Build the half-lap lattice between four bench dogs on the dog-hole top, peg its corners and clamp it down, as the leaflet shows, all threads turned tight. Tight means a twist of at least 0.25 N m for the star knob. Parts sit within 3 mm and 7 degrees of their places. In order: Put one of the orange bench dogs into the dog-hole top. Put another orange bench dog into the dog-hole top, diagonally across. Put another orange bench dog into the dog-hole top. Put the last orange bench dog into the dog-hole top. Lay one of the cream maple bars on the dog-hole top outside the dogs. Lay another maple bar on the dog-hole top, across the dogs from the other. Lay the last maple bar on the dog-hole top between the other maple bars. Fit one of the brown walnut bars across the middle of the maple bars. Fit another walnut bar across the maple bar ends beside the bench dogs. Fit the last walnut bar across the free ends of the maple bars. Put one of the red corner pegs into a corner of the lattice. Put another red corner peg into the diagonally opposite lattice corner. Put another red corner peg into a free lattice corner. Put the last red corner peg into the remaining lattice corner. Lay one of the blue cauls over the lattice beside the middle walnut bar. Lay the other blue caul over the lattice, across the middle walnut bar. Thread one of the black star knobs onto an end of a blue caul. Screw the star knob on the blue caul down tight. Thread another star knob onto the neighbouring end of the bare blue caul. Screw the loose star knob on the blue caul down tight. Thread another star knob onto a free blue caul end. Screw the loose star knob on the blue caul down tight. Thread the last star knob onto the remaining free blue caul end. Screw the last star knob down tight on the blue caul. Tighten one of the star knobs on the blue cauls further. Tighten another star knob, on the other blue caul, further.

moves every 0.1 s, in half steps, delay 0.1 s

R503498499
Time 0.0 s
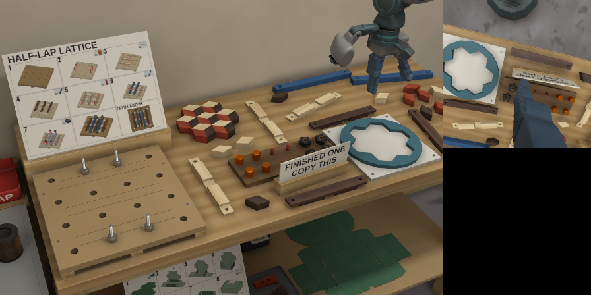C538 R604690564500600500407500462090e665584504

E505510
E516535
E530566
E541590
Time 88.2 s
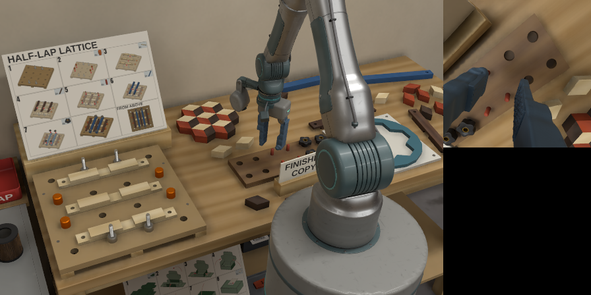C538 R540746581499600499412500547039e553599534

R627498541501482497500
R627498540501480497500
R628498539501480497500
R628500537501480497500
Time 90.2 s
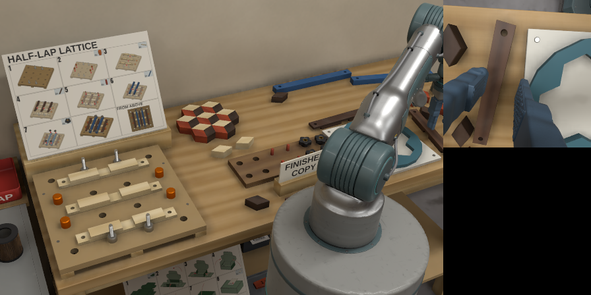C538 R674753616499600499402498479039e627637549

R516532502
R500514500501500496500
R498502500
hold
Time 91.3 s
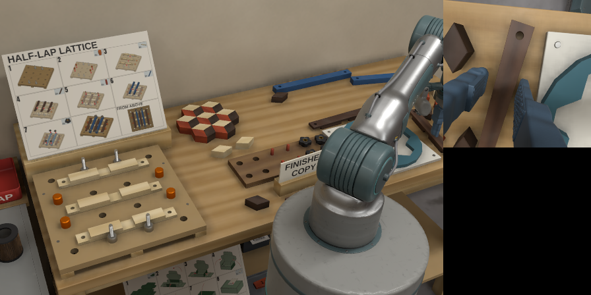C538 R677759617500600499403500477039e630645550

hold
R497512495
R497524495502498500500
R497532495
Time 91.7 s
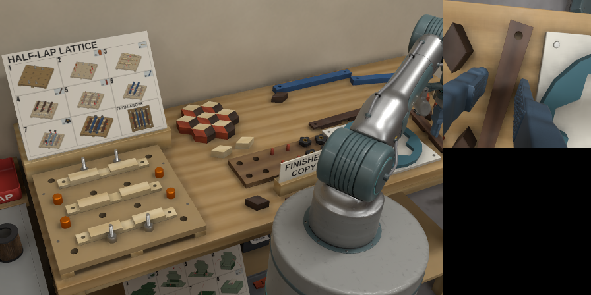C538 R677759617500600500403500477039e630645550

R499530496
R500526498500500500500
R504518499
hold
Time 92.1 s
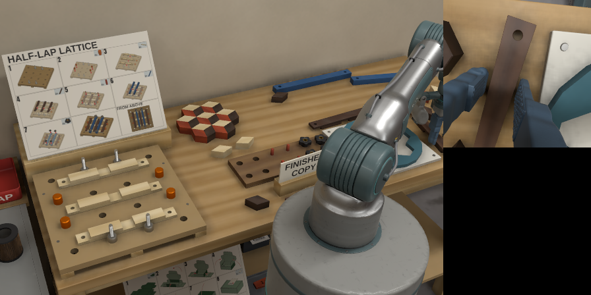C538 R677767616500600500403500476039e631650551

hold
hold
R499498498500500500461
hold
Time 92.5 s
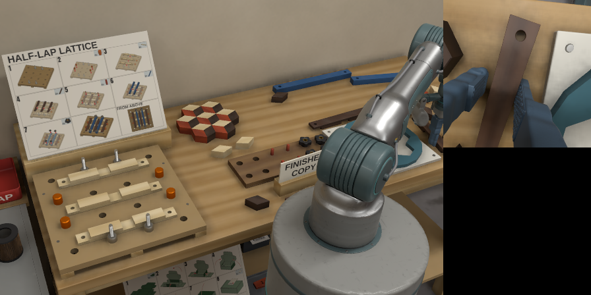C538 R678768616500600500403500476039e631651551

hold
hold
hold
hold
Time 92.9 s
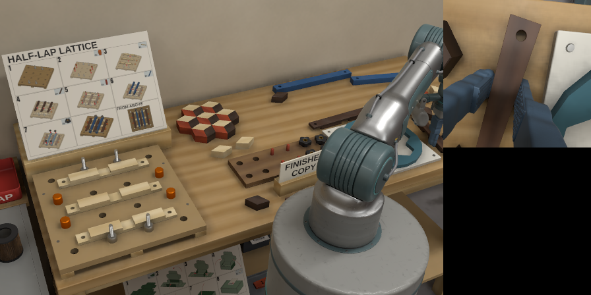C538 R678768616500600500403500476031e631652551

R499482498
R499466498
R499444496
R495422495
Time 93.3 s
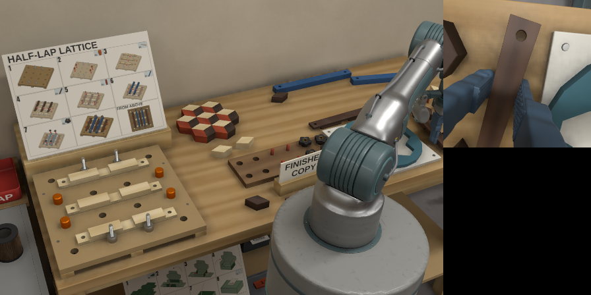C538 R678764616500600500403500476031e631649551

R482396489
R461384482
R431396471500498500500
R407420461
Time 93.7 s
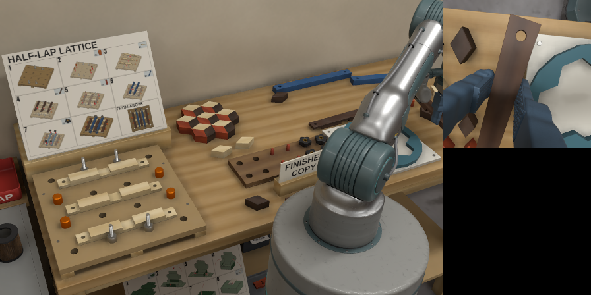C538 R674746615500600500403500476031e626633547

R390446454500498502500
R380466451500496502500
R377484448
R375494448498496501500
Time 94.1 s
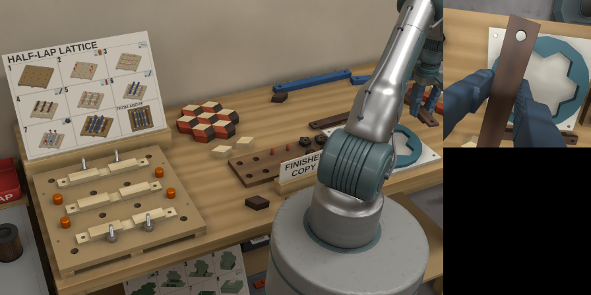C538 R648733604501600501403501474031e613612539

R375498447
R375498448499496502500
R376498448
R376498447499496502500
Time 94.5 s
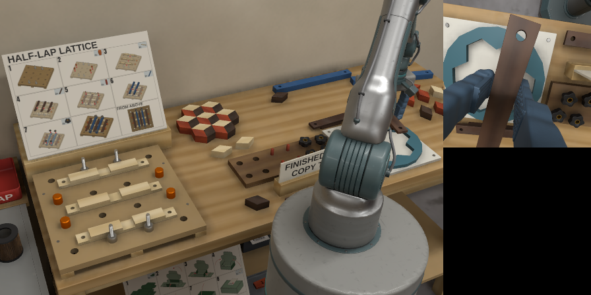C538 R622733594501600500404501471031e599601533

R376498448
R375498449499498502500
R374498448499496502500
R374498448
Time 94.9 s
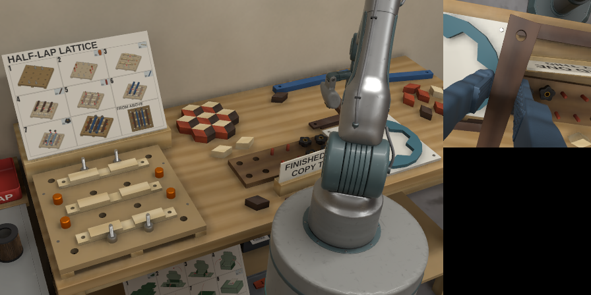C538 R596733583501600500405501470031e586593527

R374498448501496503500
R374498448
R374498447499498502500
R374500448499496502500
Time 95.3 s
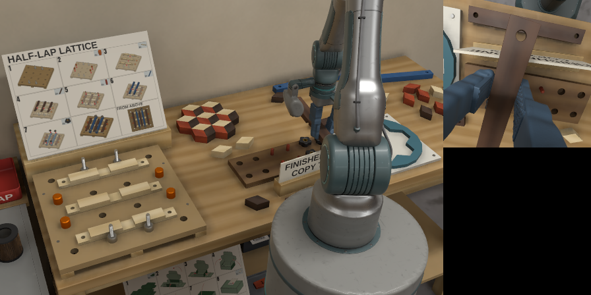C538 R569733572501600500405501467031e573589521

R374500450
R374498448499496504500
R374498448
R374498449499498504500
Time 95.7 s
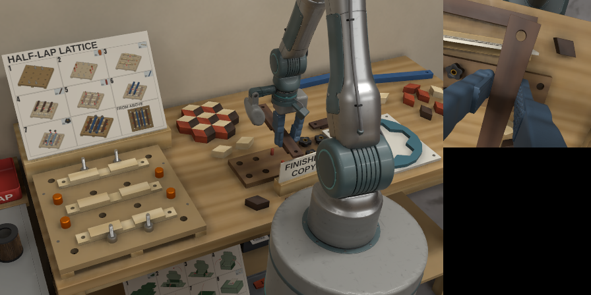C538 R543733561501600500406501465031e560587516

R374498448501496503500
R374498448
R374500448499498504500
R376500449499496504500
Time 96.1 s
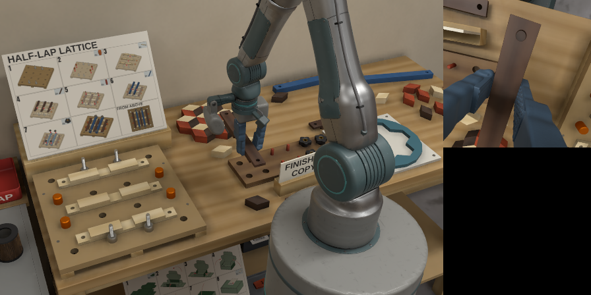C538 R516733550501600501407501463031e547587510

R376498450
R374498448499496502500
R375500447
R376500449499498502500
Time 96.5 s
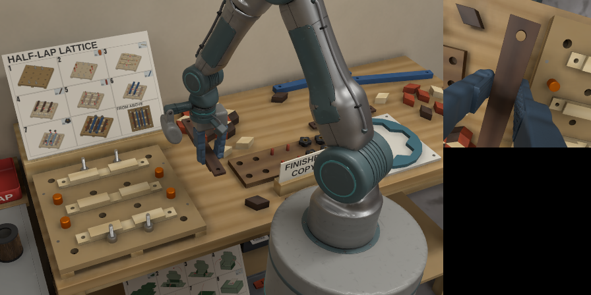C538 R490733539501600501408501461031e534590505

R375498451498496504500
R376500448
R376506449499498502500
R378516449499496502500
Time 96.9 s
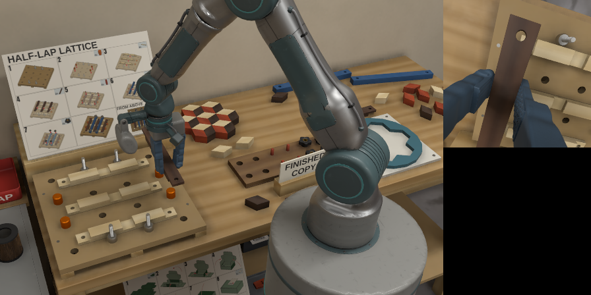C538 R464733528501600500409501459031e520596501

R384534451
R394550457
R421568467501498503500
R449574478
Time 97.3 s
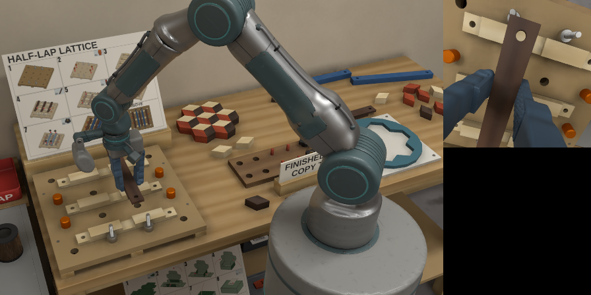C538 R440742519501600500410501457031e504607497

R477560489
R493538497
R500518500
hold
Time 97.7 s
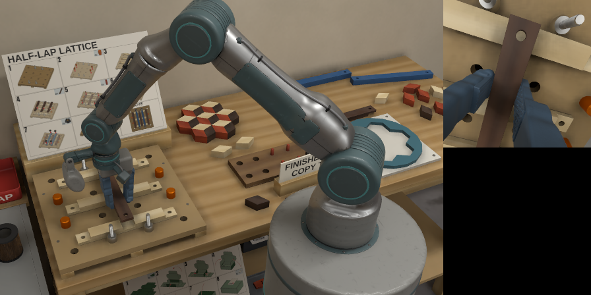C538 R435753517500600500410500456031e495617497

hold
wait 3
R504496500
R506496501
hold
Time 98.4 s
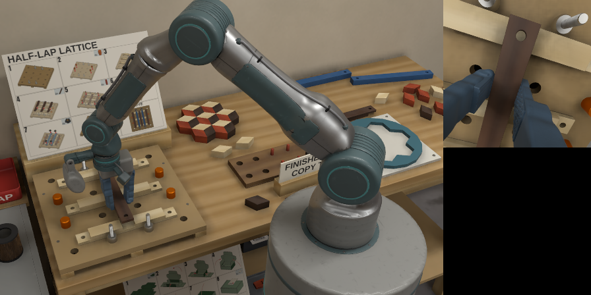C538 R435754517500600500410500456031e495617498

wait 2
R503498499
R503502499
R503504499497502501500
R503506499
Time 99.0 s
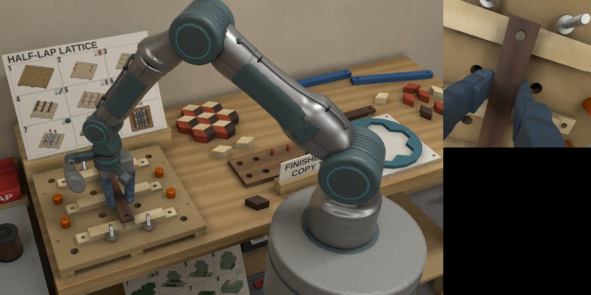C538 R435754517500600500410500457031e495618498

R503506499500500500500
R503506499
R503504499
R503504499
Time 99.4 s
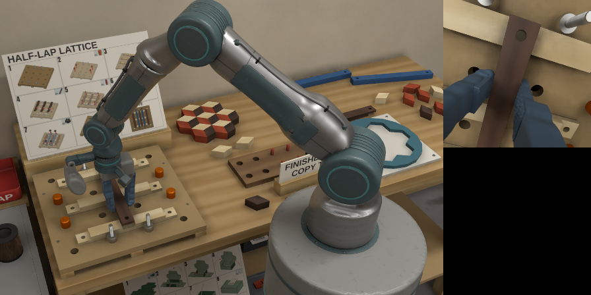C538 R435756517500600499410500457031e494619498

R503506499
R503508499
R503506499
R503506499
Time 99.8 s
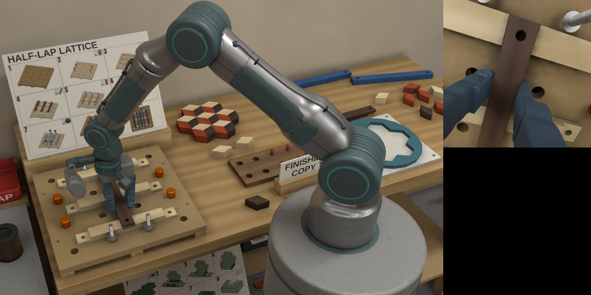C538 R435758517500600500410500457031e493620499

R503504499
hold
hold
hold
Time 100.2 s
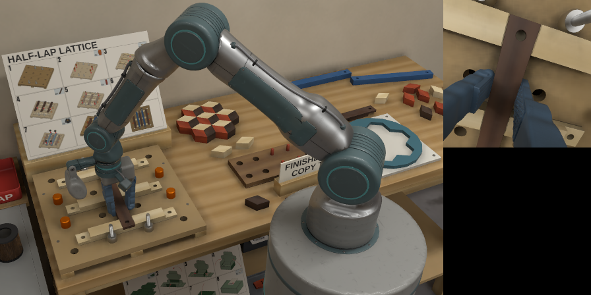C538 R435759517500600499410500457031e493621499

R503498499500500500510
R503498499500500500508
hold
hold
hold
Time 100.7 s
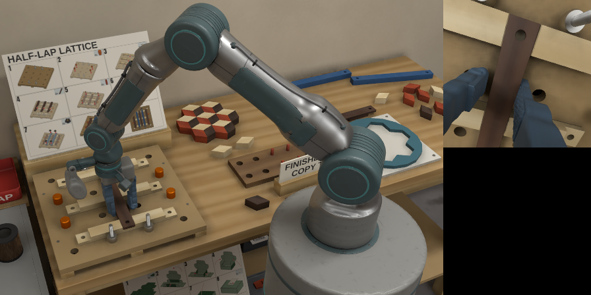C538 R435760517500600499410500457039e493621499

hold
hold
R499496497
hold
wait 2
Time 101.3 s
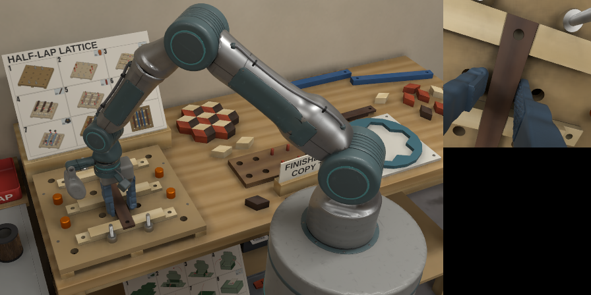C538 R435759517500600499410500457039e493621499

R503484499
R504470500
R509454504501498503500
R520446514500494500500
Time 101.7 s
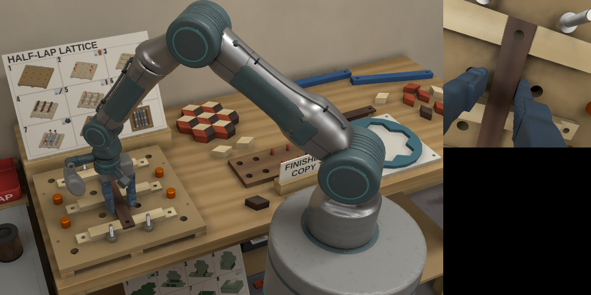C538 R435756517500600499410500457039e494619498

R551448536500486500500
R584462560500476500500
R605476575500470500500
R610488577500470500500
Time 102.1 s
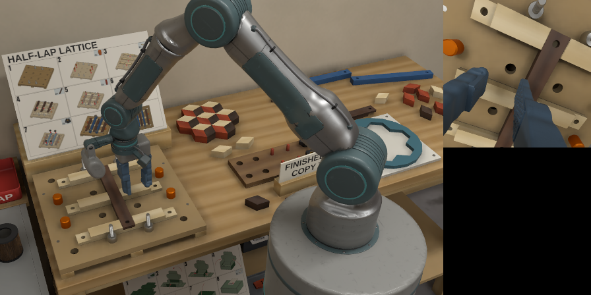C538 R448747527499600499416499445039e503610502

R610496577501470498500
R610498576501468498500
R611498579501468499500
R612498581501468499500
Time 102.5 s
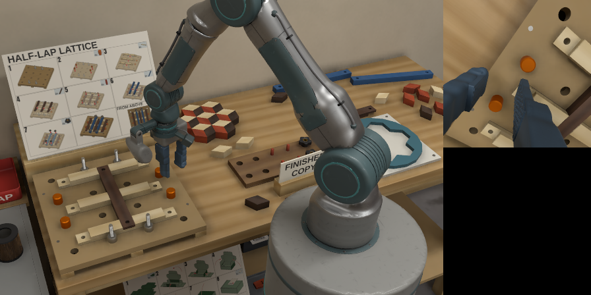C538 R468746541499600499429499429039e515604511

R612498578501468499500
R612498578502470499500
R611498579502470499500
R610498580501468497500
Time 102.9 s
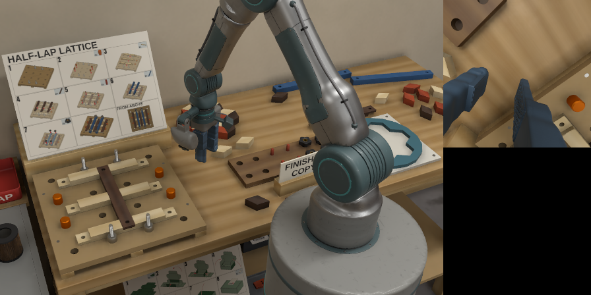C538 R494746561499600499450499413039e527601522

R611498581501468497500
R611498579502468499500
R612498579502470499500
R612498580501470497500
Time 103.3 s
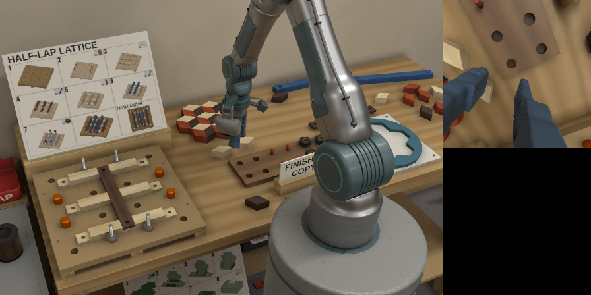C538 R518746578499600499472499404039e541601531

R610498581501468498500
R610500580502468498500
R610500580502468498500
R610498578502468498500
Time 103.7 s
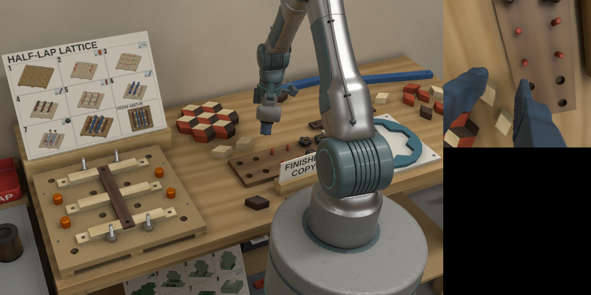C538 R541746595499600499495499400039e554604540

R609498579502470498500
R608498579502470498500
R608500579502468498500
R609504578502468498500
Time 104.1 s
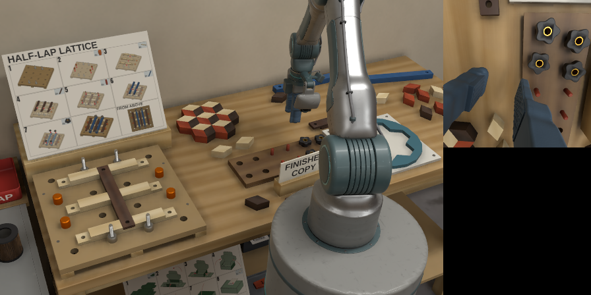C538 R564746612499600499519499402039e567610548

R608512578500470498500
R603522576501470498500
R586538562503474499500
R563550546503482499500
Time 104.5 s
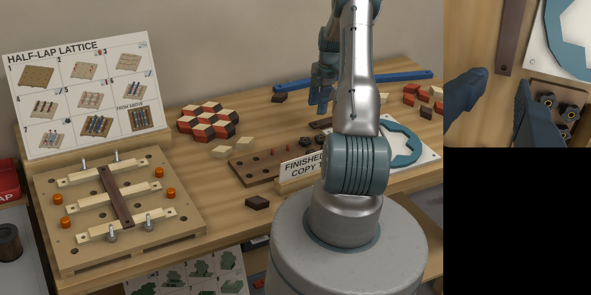C538 R587750629499600498541499409039e580621557

R535546525504490497500
R512534511
R501516503
hold
